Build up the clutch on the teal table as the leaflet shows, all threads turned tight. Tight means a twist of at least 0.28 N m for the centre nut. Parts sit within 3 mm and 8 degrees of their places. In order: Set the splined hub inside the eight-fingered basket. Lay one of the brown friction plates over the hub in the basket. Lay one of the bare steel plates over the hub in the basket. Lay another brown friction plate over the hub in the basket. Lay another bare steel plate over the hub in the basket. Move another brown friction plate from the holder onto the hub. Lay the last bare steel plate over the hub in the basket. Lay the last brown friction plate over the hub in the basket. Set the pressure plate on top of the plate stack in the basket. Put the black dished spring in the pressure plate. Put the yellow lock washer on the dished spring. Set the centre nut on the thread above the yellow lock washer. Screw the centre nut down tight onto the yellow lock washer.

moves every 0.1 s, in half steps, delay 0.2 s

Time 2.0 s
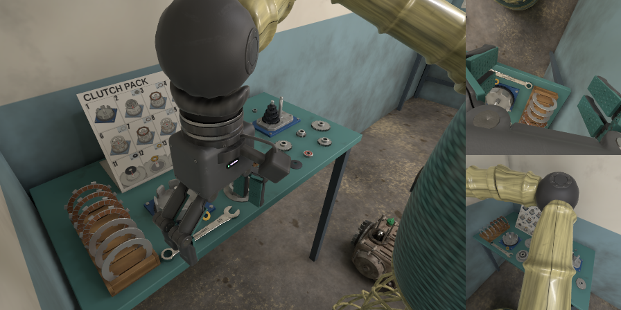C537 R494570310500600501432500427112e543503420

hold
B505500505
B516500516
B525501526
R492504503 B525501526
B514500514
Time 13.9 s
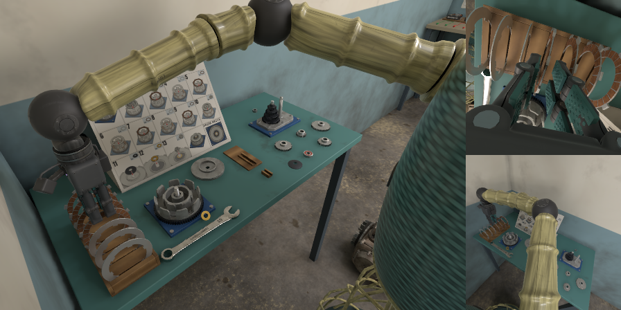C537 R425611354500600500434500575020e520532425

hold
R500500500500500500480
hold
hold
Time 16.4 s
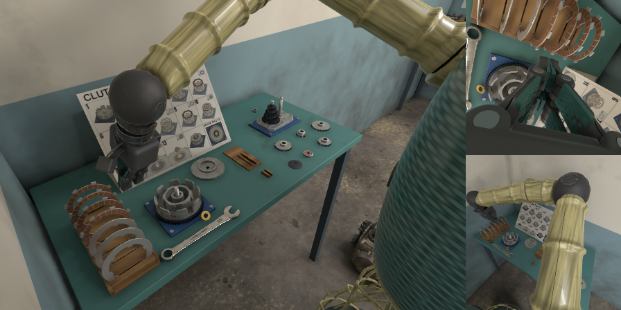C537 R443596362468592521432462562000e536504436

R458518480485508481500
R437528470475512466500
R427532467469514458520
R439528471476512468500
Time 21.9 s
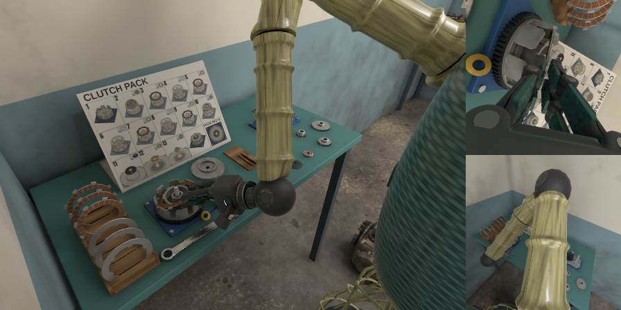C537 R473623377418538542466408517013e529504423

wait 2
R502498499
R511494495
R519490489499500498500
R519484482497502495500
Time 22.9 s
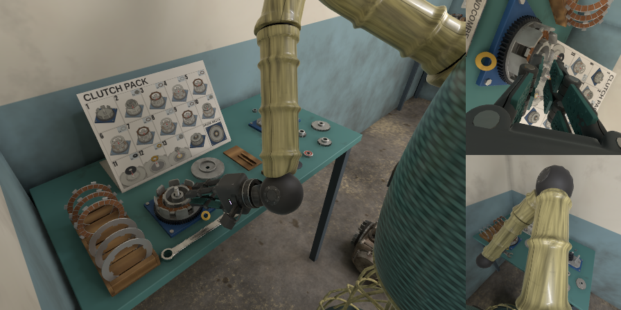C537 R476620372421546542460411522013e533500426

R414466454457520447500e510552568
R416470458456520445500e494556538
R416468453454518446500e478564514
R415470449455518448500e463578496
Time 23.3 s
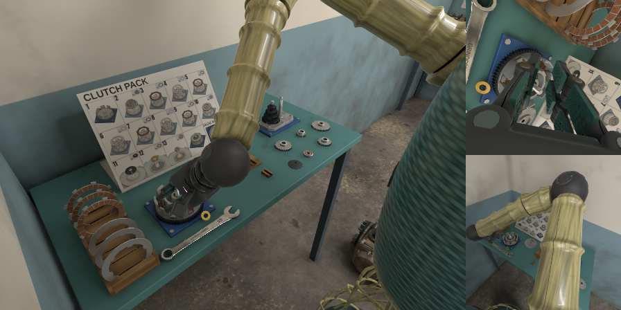C537 R460613364447578535439437549020e535505436

R412474451459518450500e449588471
R416480453468514459500
R434490460479508476500
R457498471491504489500
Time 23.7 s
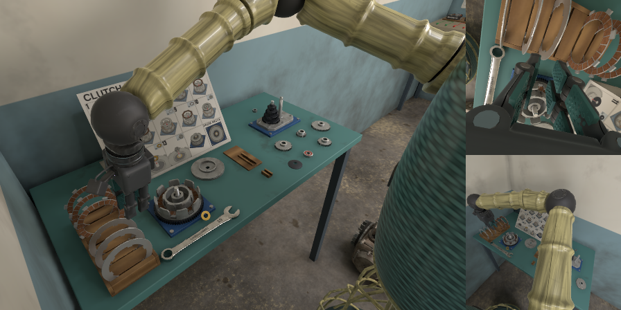C537 R442606353488599510432484571020e528521434

R481500489
hold
hold
hold
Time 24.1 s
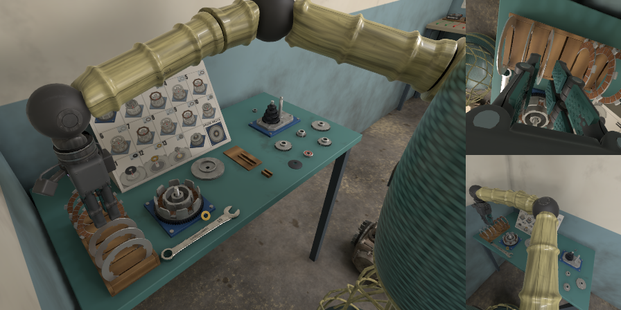C537 R431605347501600500434500575020e521529425

R500522500
R498542501
R499540503
R501524502
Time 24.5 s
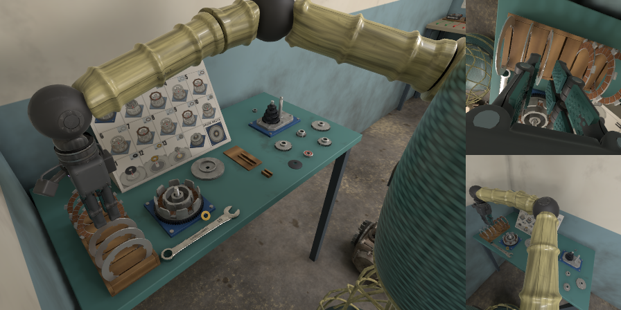C537 R431607347500600500434500575020e521530425

R502510499
hold
hold
R500500500500500500480
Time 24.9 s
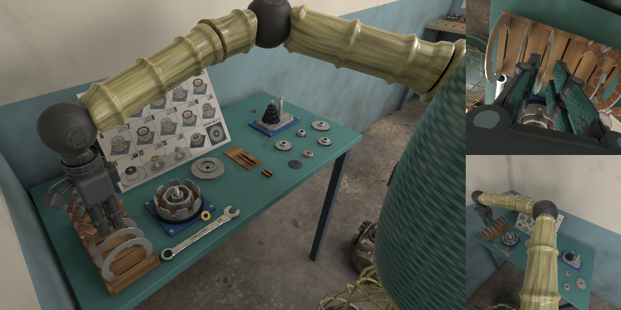C537 R431613347500600500434500575020e520533425

hold
hold
hold
hold
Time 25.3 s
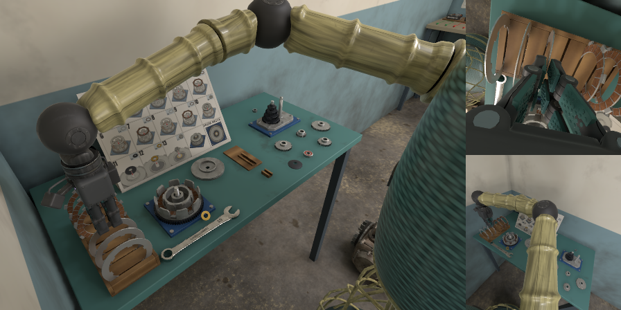C537 R431613347500600500434500575001e520533425

hold
R500474500
R504448502499500503500
R518442509506494513500
R536452522517488525500
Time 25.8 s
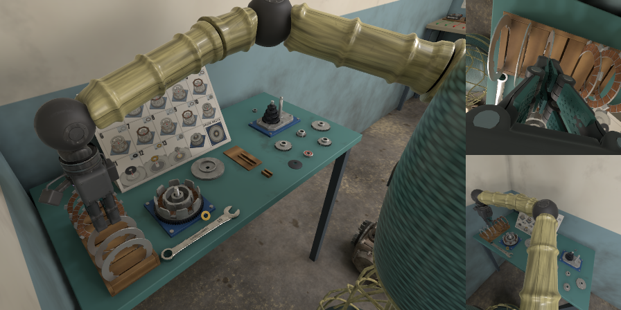C537 R431609347500600500434500575001e520532426

R557476534526482538500
R572502543528476546500
R577516547531474549500e558420540
R574520546533476550500e548434525
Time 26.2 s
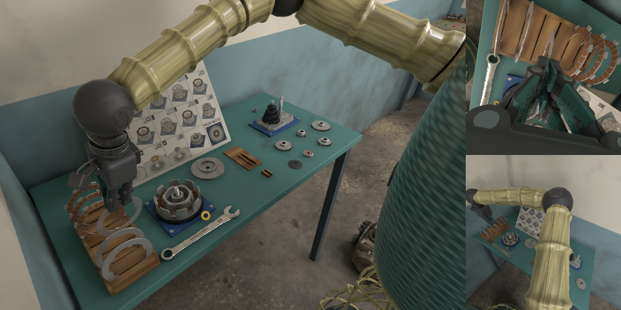C537 R443602354471594515429468563001e532512435

R569524543532476548500e536442507
R562526543531476547500e524426472
R560528546530476545500e513440462
R561530551530478545500e500460457
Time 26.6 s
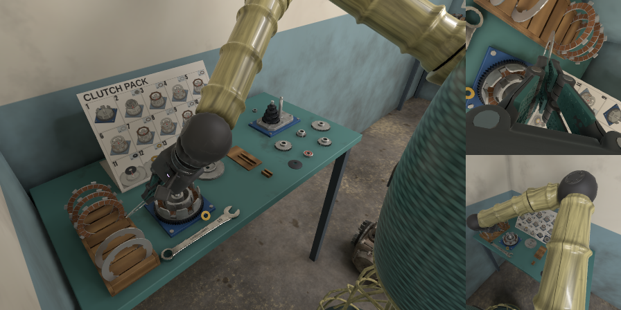C537 R456607363438574526437434541001e539502439

R561534558527480544500e486488461
R553528551521484534500e483512485
R539522541513490520500e489522505
R521512524507496510500
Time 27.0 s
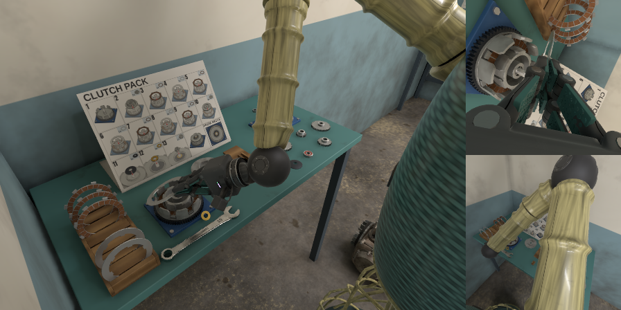C537 R471614376412541525461409514001e539494431

R507504507
R500500500
hold
hold
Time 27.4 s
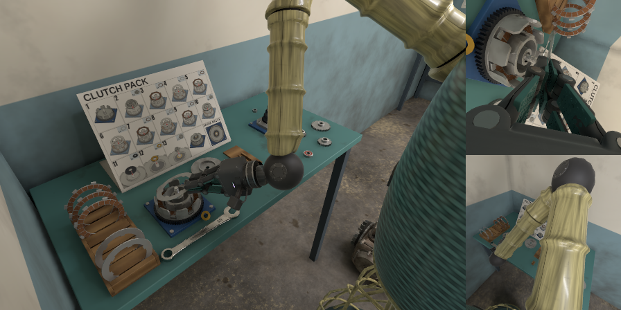C537 R474616379410537524465407510001e539496432

hold
R496502493501518502500
R492504484501538502500
R487506477503550501500
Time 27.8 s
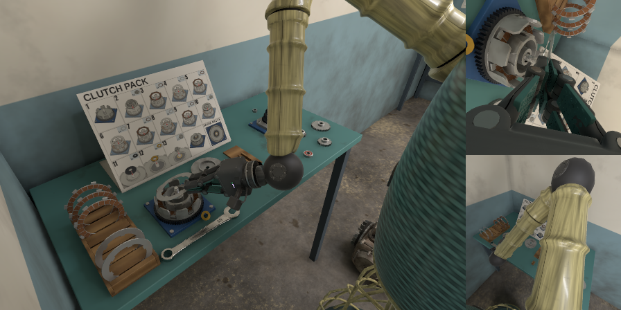C537 R474616379411537526465407511001e539496432

R487510477503550501500
R493520486501532502500
R499530496501512502500
R502530499
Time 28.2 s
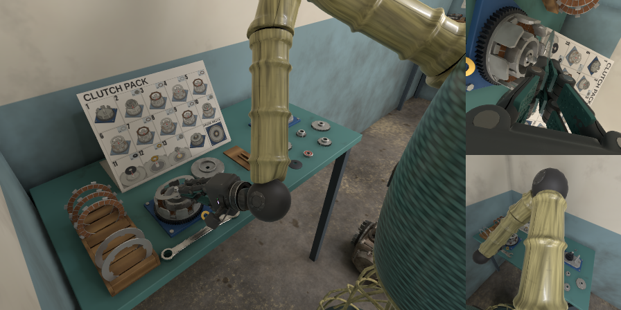C537 R471619375425536556472407522001e527507420

R502520499500500500510
R499510498500500500507
R500502500
hold
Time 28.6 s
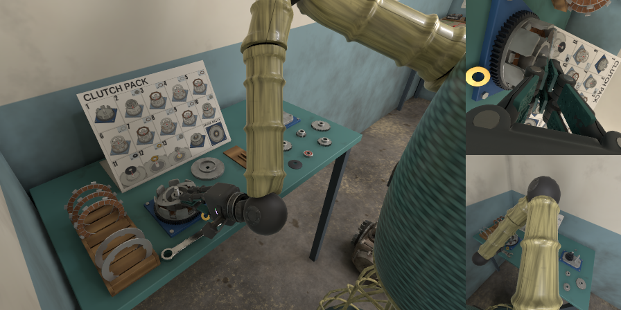C537 R471624375426535557472406521010e524511419

R502498499
R507496493
R514492488
R518492488
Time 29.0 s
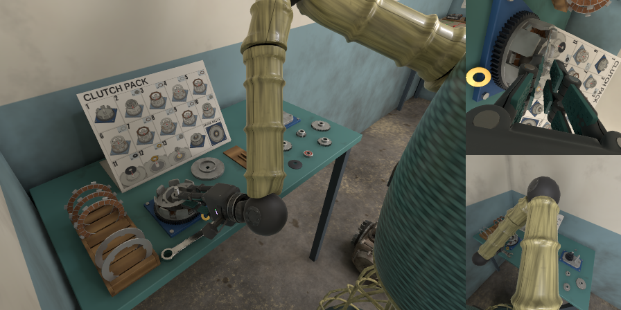C537 R472623374426535557472406521013e524511418

R515492490498500497500
R501496497490500485500
R487498509478500471500
R479500519468500459500
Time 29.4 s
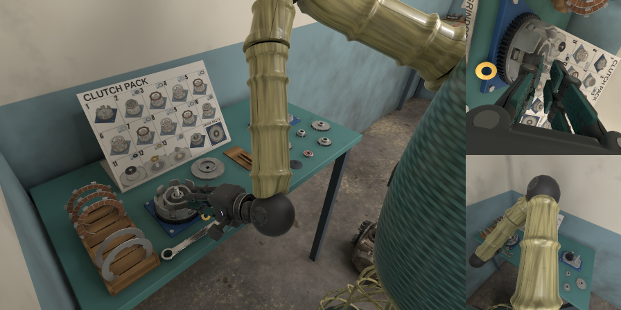C537 R475622372426538556470408523013e525510418

R477500520463500452500
R482500512471500464500
R489502505483500482500
R494508502493500493500
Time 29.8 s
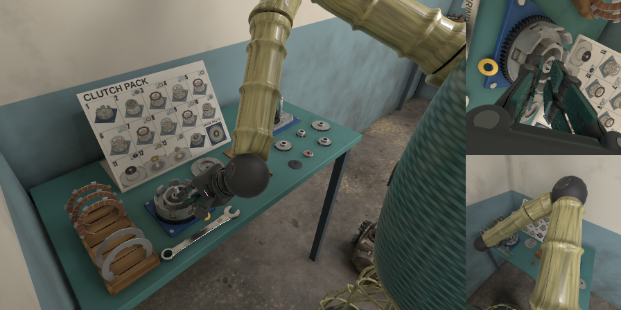C537 R470622376443569544445428542013e535506436

R497510502
hold
hold
hold
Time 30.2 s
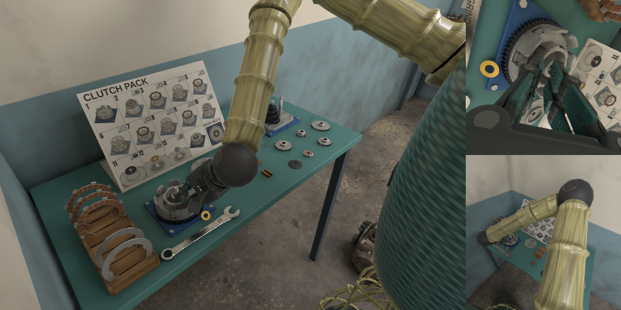C537 R469624377447574541441433545013e537508441

R496478498499500498500
R487460494494502494500
R456454484486506486500
R421458476476508475507
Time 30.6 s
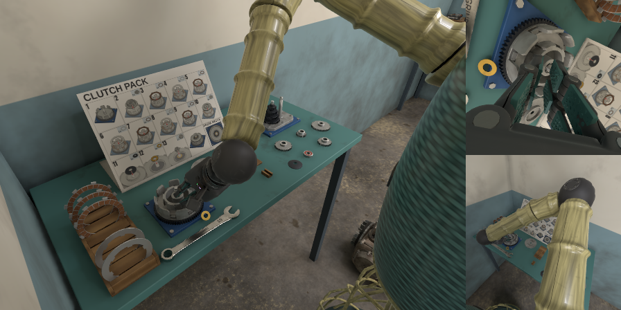C537 R468619376449576540440435547013e539505442

R398462470469510468500
R394466468467512465500e471556496
R396466466466514463500e458572485
R396468464466512463500e450578469
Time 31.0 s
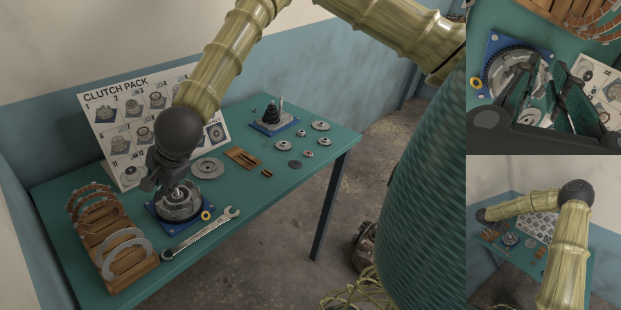C537 R451611371467590527433457561020e538508442

R397472465469510468500
R404478468474510476500
R427488477484506487500
R451498485494502494500
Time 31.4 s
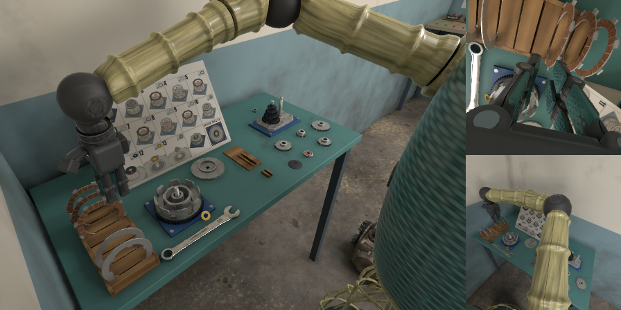C537 R426604363497600503433496574020e524527431

R477502494
hold
R501500502
hold
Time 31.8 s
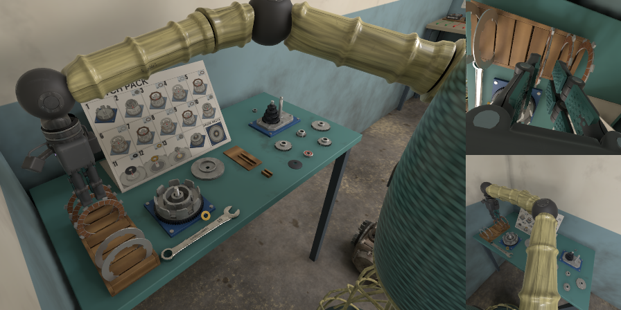C537 R419604361500600500434500575020e520531425

R500504500
R501522497
R502538499
R502536499
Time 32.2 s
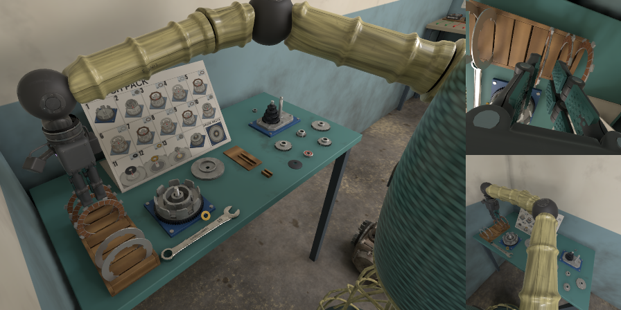C537 R419605361500600500434500575020e520531425

R502524499
R502510499
hold
R500500500500502500480
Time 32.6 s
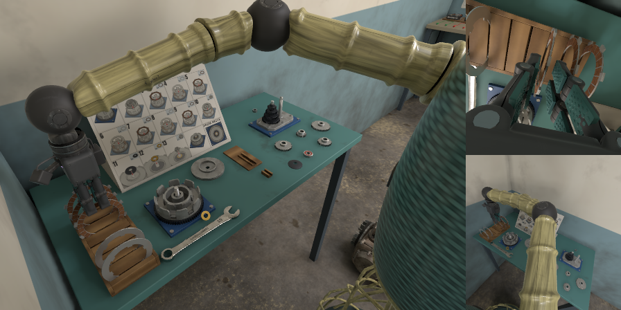C537 R420612360500600500434500575020e520535425

hold
R500500500500500500500
hold
hold
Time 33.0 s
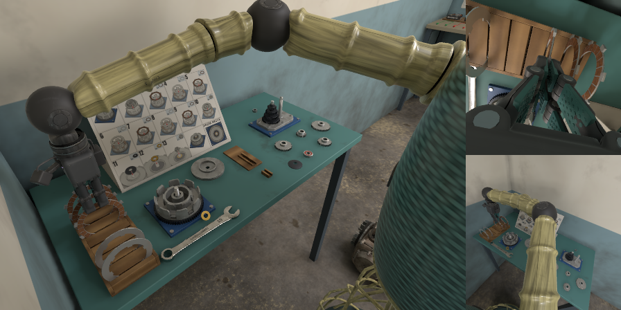C537 R420612360500600500434500575003e520535425

hold
R500474500
R503450501501500502500
R519444504507496510500
R541454507516492520500
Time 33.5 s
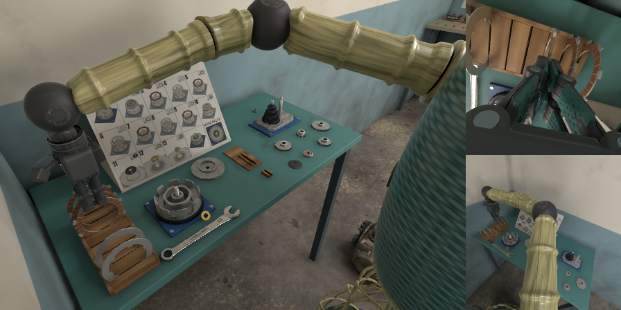C537 R419608360500600500434500575003e520534425

R562478514526488531500
R580502519531486539500
R588518520532484544500
R591524521537482548500e546416510
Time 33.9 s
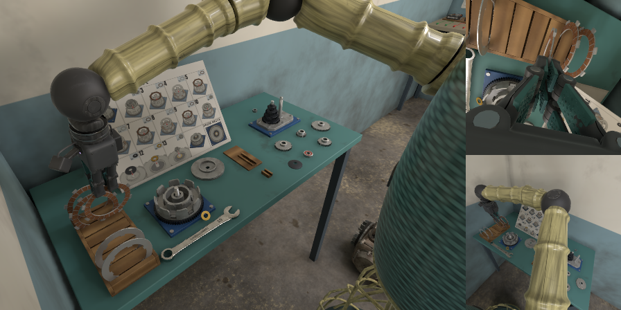C537 R430601363480597514432476569003e527519432

R592530522540482548500e529432490
R589532525540482548500e515448476
R588534528540482548500e498472468
R591538535541482550500e481500465
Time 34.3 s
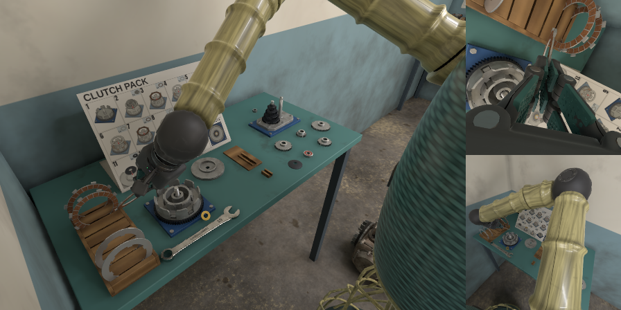C537 R452608369439571536443430543003e538499433

R587536536537484548500e469516461
R568528529524490532500
R542516520512496514500
R519506511505500504500
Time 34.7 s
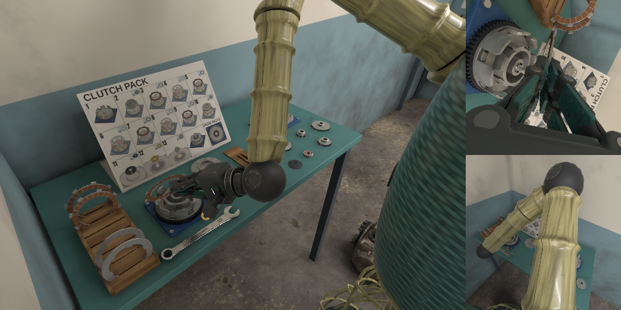C537 R470615376416538540466407517003e533500427

hold
hold
hold
hold
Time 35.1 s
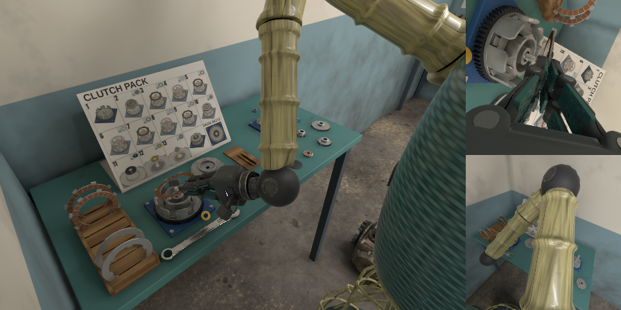C537 R473616377416536541468407516003e533501427

R499512498501502502500
R501524497502502503500
R499530498
R500528500
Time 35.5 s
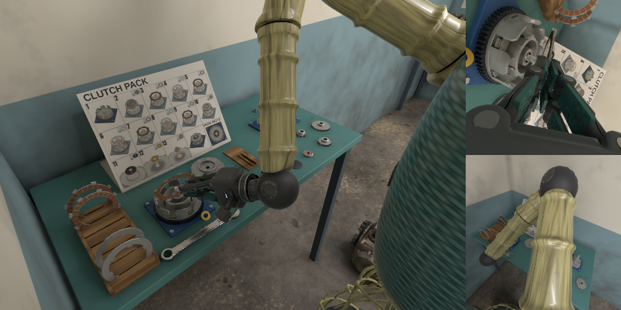C537 R473618377416535541469406515003e532502427

R502522499
R500514500500500500510
R500506500500500500507
hold
